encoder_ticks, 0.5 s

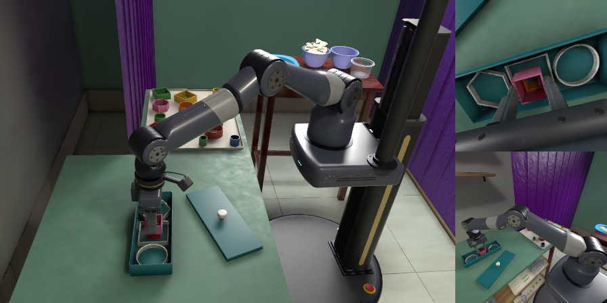R joints -31 74 28 0 78 33, 630 342 51, 0 0 -100, 3 100 0, 41. Torso joints 486. Base. Camera 581 1075 754, -14 -82 -56, -99 13 6
1695,2885,2370,2046,2936,2418,41,486,0,0,2048

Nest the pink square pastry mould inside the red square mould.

1695,2899,2369,2046,2922,2418,32,486,0,0,2048
